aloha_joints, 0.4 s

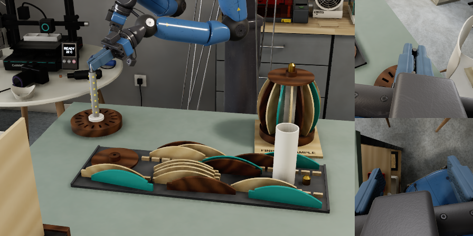R joints -41 -2 123 -22 -106 51, 408 -39 1029, 40 -13 -91, -32 -95 0, 94. L joints 1 -16 120 -32 -40 34, 527 298 1071, 87 35 -35, 38 -93 0, 8. Torso joints 802. Base. Camera 755 1780 1593, -28 -85 -43, -94 33 -2
[0.011, -0.282, 2.097, -0.562, -0.703, 0.585, 0.08, -0.716, -0.042, 2.144, -0.390, -1.846, 0.883, 1.00, 0.802, 0.000, 0.000, 0.000]

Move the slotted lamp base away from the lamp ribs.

[0.016, -0.291, 2.092, -0.555, -0.681, 0.577, 0.00, -0.715, -0.043, 2.145, -0.389, -1.841, 0.865, 1.00, 0.803, 0.000, 0.000, 0.000]
